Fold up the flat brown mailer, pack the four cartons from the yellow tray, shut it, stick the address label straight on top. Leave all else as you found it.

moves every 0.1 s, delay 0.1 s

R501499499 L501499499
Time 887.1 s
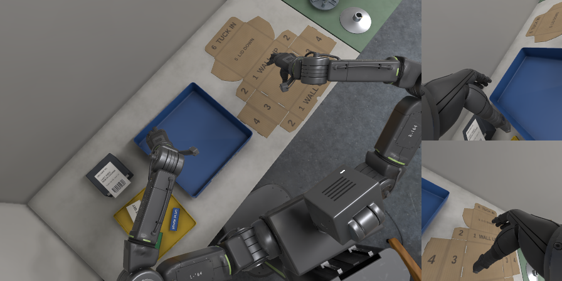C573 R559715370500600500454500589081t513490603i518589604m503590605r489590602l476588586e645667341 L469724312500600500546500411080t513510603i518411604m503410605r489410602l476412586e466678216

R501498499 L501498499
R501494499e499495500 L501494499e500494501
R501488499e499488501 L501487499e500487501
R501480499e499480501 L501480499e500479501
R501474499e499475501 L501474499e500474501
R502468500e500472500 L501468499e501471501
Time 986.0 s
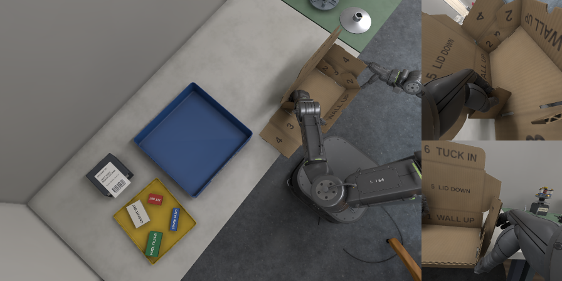C573 R651765396432573495455464582081t510490603i517584604m504590605r489591602l476587586e753730341 L591772368485599506468501405000t513467603i517456606m503458603r490461602l480462591e591709274

Rt505500500i502496501 Lm501504499l491498501
Rt506501500i502496501
Ri501496501 Lt505473486l490499501
Rt506502501i501496501
Rt505503501
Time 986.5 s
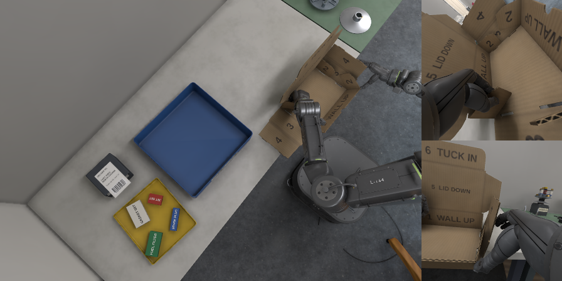C573 R651765396431573495455464582081t512491602i518581606m504590605r489591602l476587586e753730341 L591772368485599506468501405000t513467603i517456606m503458603r490461602l479459592e592709273

Rt505504501i500496501
Rt504504501 Li499519491l490500500
Ri500496501
Rt503501501
Rt502500500 Lt506473486l489500500
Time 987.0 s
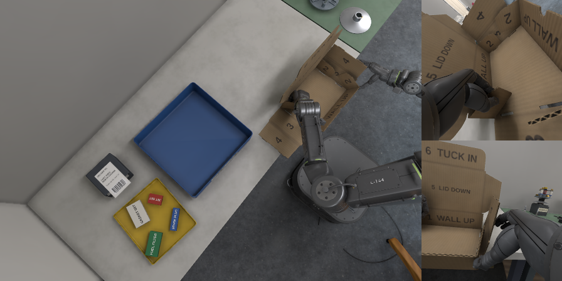C573 R651765396431572495456463582078t515494603i518580606m504590605r489591602l476587586e753730341 L591772368485599506468501405000t513467603i517456606m503458603r490461602l479458592e592709273

hold
hold
Rt501500500 Lt506473486l488501499
hold
Rt501500500i500497500 Lt507473486l487500500
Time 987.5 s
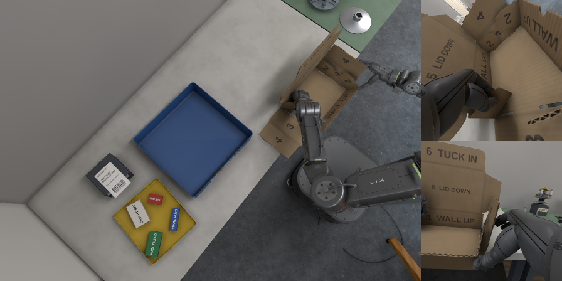C573 R650765396431572495456463582079t514493603i518579606m504590605r489591602l476587586e753730341 L591772368485599506468501405000t513467603i517457606m503458603r490461602l479458592e592709273

Ri500498500 Lt503474486l498503499
Rt500501500
Re507501510
Re512502519 Ll496499501
Re516502527
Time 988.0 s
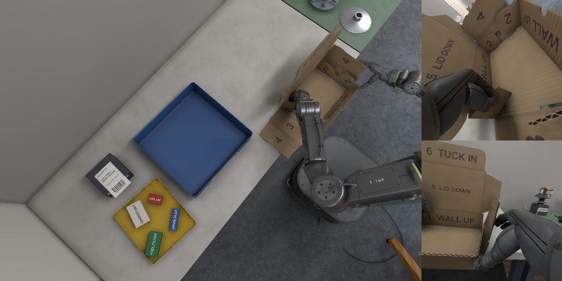C573 R650765396431573495455464582078t514493603i517579606m504590605r489591602l476587586e754730341 L591772368485599506467501405000t513467603i517457606m503458603r490461602l480461591e592709274

Re516502530
Re516501532
Re515501535
Re515500540
Re514499547
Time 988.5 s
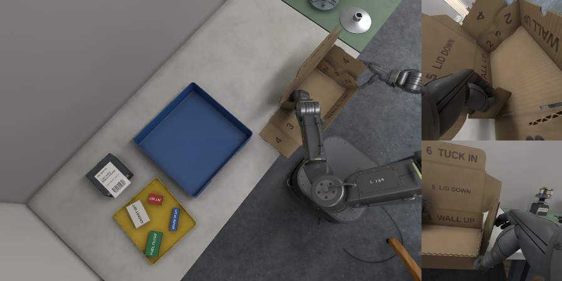C573 R650765396431573495455464582078t514494603i517579606m504590605r489591602l476587586e760731354 L591772368485599506467501405000t513467603i517457606m503458603r490461602l479460592e592709274

Rt499500500e512498552
R503500496500502500500e509497536
R506500490499504500500
R507500484499506499500t500498500 L503506499
R506500481499507499500t500496500i500497501
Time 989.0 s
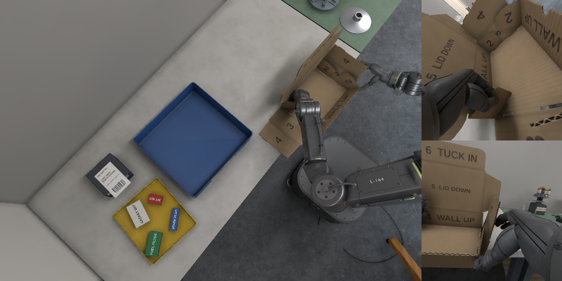C573 R652765395431573497458464583079t513493603i517580606m504590605r489591602l476587586e765730369 L591772369485599506467501405000t513467603i517457606m503458603r490461602l480461591e592709274

R502501482500508499500e494499465 Lt504473487m500505498l495499501
R497501484501508500500i501496501e490501466
R495500489501506501500i501495501e490502476
R496500494
Ri501496501
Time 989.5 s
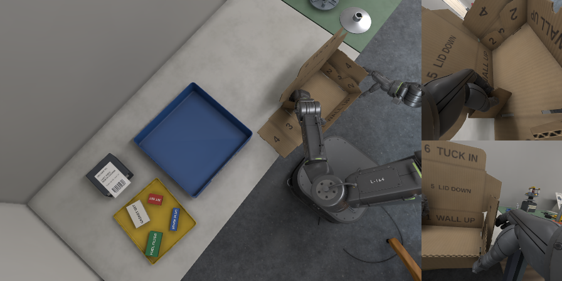C573 R652765388432573504467464587081t513490603i517581606m504590605r489591602l476587586e763730356 L591772368485599506467500406000t513467604i517457606m503458603r490461602l480460592e591709274

hold
Ri501497500
Ri501498500 Lt505473486l494500500
hold
Ri501496501
Ll492499500
hold
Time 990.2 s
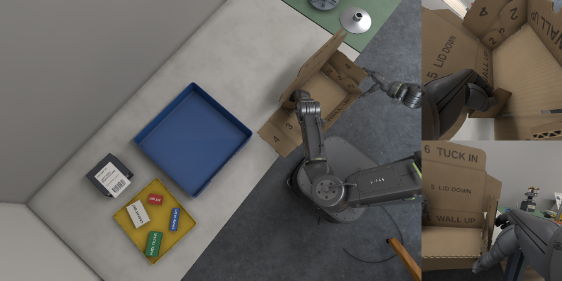C573 R651765388431573504467464587081t513490603i517581606m504590605r489591602l476587586e762730354 L591772368485599506467500406000t513467604i517457606m502458603r490460602l480460592e591709274

Ri501497501
Ri501498500 Lr501504498l490498501
Ri501499500
hold
Ri500499500 Lm502505497l489499501
Ri500499500
hold
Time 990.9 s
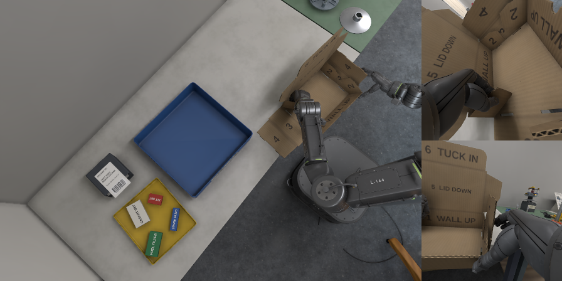C573 R651765388431573504467464587081t513490603i518581606m504590605r489591602l476587586e762730354 L591772368485599506467501406000t513467604i517457606m503458603r490460602l480459592e592709273

hold
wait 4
R495499500502497500500t499507501i500497501m500497500r500496501l500498501
R491498500504495500500t499513501i500493500m500492500r500491501l500494503
R488497502506497499500t500513501i500491499m500487500r500487500l500490505 Lt506473485m499504498l489501500
R489496503508503498500t501500500m500488500r500489500l500489503e488506499
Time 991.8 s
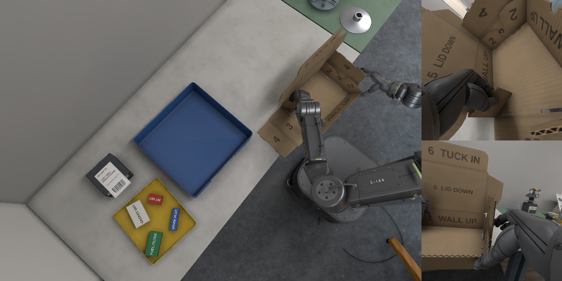C573 R650765388431573504465462586075t512495604i517579606m504586605r489586602l477583588e762731356 L591772368485599506467500406000t513467604i517457606m505458603r490460602l480458592e591709274

R490496504508507498500i501492499m500488500r500489500l500495502e486507498
R490496504509509498500t501496500i502495500m500495500r500495500l500495500e485508501 L502507500
R490497504508508498500m500495500r500495500e485509502
R491497504508508499500t501512502i502497501m500499500r500494500l500495500e485508501
R493498502t502520502i502493500m500498500 Lt503474486r501503498l499503499
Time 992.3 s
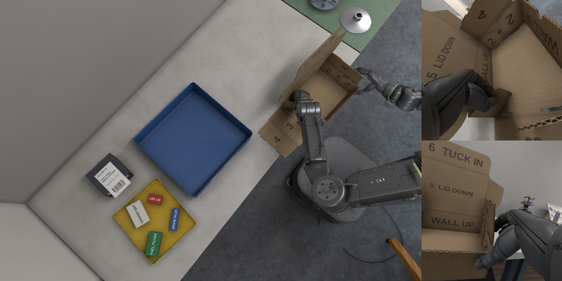C573 R647764390435573518471453583064t511494604i516570605m504571605r489572602l477570592e757733356 L591772368485599506467501405000t513467603i517457606m503458603r490460602l478458593e592709274

Rt502511501i502496500m500501500
R497500500501500500500t503505501i502495500
hold
hold
hold
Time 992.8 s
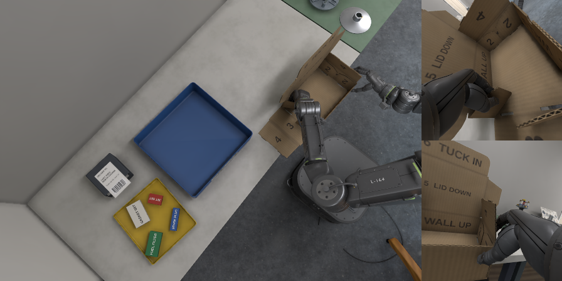C573 R646763391436573524474450582057t511501605i516570605m504571605r489567602l477568592e755735356 L591772368485599506468501405000t513467603i517457606m503458603r490460601l479461591e591709274

R496500499502497498500e500502511
R495500498504493496500e502502517
R494500497506488494500e504502523
R493501496507485492500e504501524
R492501495508483490500t501505500i503497500e503502526
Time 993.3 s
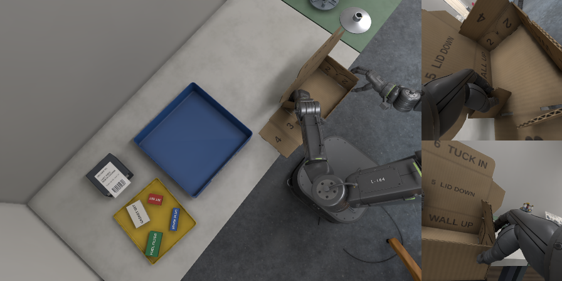C573 R645763390438575523466447578056t512502605i514570605m504571605r489567602l477568592e755735360 L591772368485599505468500405000t513467603i517457606m503458603r490460601l479461591e591709274

R491501494508484488500e500502528
R491501494507485486500e496503528
R492501495506487484500
R493502496506488482500
R493502496505489482500
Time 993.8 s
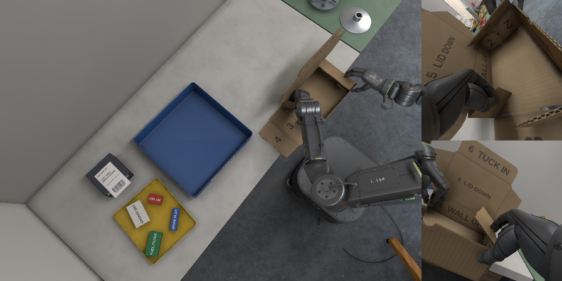C573 R643764389448583520442449563056t511503605i516571605m504571605r489567602l477568592e755736371 L591772368485599505467500405000t513467603i517457606m503458603r490460601l480461591e592709274

R494502496505490484500t502505500i502495500m500498500r500499500l500499500
R495502497503492487500t502505500
R497502498502495491500i501495500l500499500
R498501499t502506500i501495500m500497500r500498500l500498500
Ri500495500
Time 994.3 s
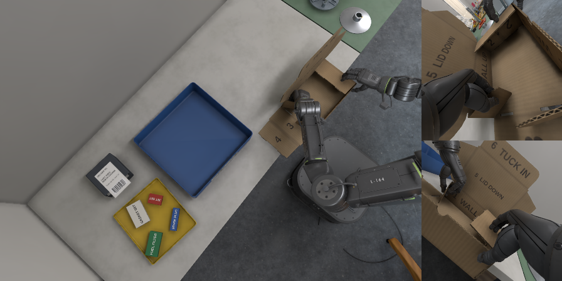C573 R642764388463591520426458553053t511504605i517569605m504570605r489566602l477567592e750737379 L591772368485599505467500406000t513467603i517457606m503458603r490460601l480461591e592709274

Rt501506500i500495500r500498500l500498500
Rt501507500i500495500m500497500r500498500 Lr500502499l496500500
Rl500499500
Rt502506500i500497500m500499500r500501500l500501500
Rt502499501i500506501m500506500r500510501l500508499
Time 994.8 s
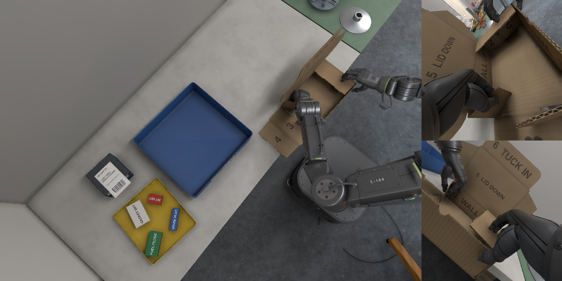C573 R641764388463591520426458552051t511505605i517567605m503569605r489563602l476565592e750738379 L591772368485599505467500406000t513467603i517457606m503458603r490460601l480461591e592709274

Rt502491500i500512501m500513500r500519500l500516497
Rt501489500i501515500m500515500r500520499l500517496
Ri501512499
Ri501512498
R501500500499498498500i501509498l500501499 Lm501505498r501503499l494500500
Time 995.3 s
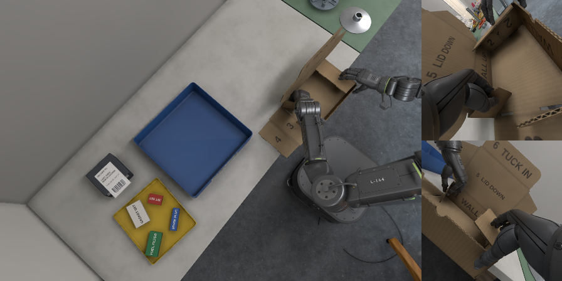C573 R641764387463591520425458552077t512494605i517583606m503584605r489585602l476584588e750738379 L591772368485599505467500406000t513467603i517457606m503458603r490460602l480461591e592709274

R502499499496496495500
R504498499493493491500
R505498498490490488500
R505498498490487485500i500498500 Lt504474487l492499501
R504498499490485484500i500497501
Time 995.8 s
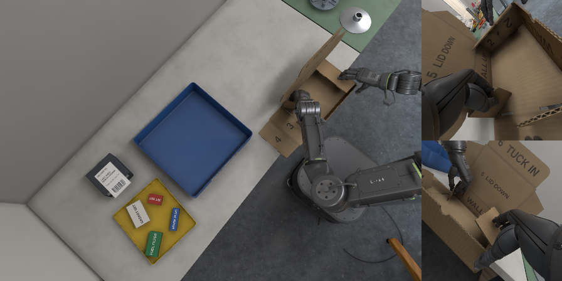C573 R643764386472595510418470548081t512493604i518590604m503588605r489586602l477582589e749737385 L591772368485599506467500406000t513467603i517457606m504458603r490460602l481461591e592709274

R503497501491484484500i500496501m501496501
R501497504493482485500i500497501m501495501
R499497506494481486500m501494501
R498497508495480486500m502493501
R498497508495480486500i500499500
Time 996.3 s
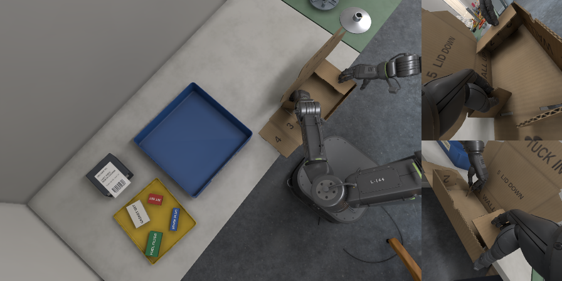C573 R644762387492600496404494528080t512493604i518586605m503587605r489586602l477582589e742734400 L591772368485599506467500406000t513467603i517457606m504458603r490460602l480460592e592709274

R498498508495480485500m502495501e474482542
R498498508496480487500e474477544
R497499509498480489500e475474543
R495500510499479492500m500499501e478473538
R494501510501477495500e479473533
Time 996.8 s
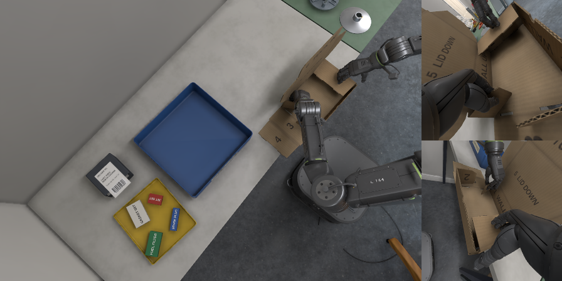C573 R643761390513599492401513499077t512493604i518585605m504582605r489586602l477582589e732726417 L591772368485599506467501406000t513467603i517457606m504458603r490460602l480460592e592709274

R493502511502477497500m500502500e481477525
R493502512502477498500m499504500
R493502511502479498500m499505500
R494501509502481498500m498505500 Lt505474487i499518492r500504498l491500500
R495501506502486499500m498505500
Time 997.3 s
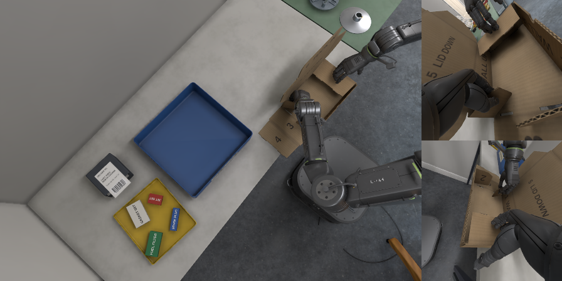C573 R641761395519598500407518467078t512493604i518585605m504582606r489586602l477583589e724717428 L591772368485599506467500406000t513467603i517457606m504458603r490460602l480460592e592709274

Rm498505500
hold
R500501501l500502499
hold
Lt505473486i499517492r501505498l489500501
R500501501500500500500t500503500i500496500m500499499r500497500l500497501
R499503501500498503500t500505500i500494500m500492500r500494500l500496502
